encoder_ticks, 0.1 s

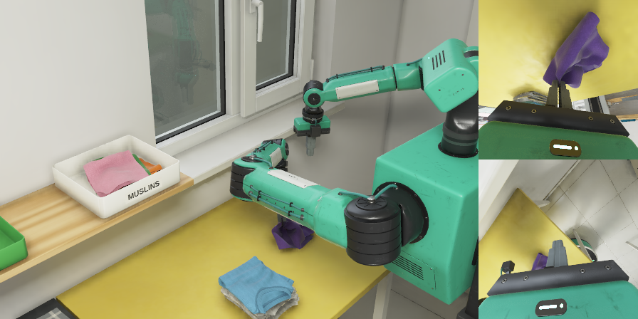R joints 100 38 -112 82 100 -75 -109, 681 -257 957, 0 1 -100, -49 -87 -1, 0. L joints 80 -2 -104 54 105 -102 15, 577 -22 853, -46 27 -85, -64 -76 11, 4. Torso joints 651. Base. Camera -458 1077 1907, 65 -58 -49, -67 -75 0
3185,2477,769,2984,3188,1200,810,0,2963,2020,862,2666,3238,891,2221,4,651,0,0,2048

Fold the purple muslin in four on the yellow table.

3187,2477,769,2984,3189,1198,809,0,2964,2029,844,2660,3245,910,2193,5,650,0,0,2048
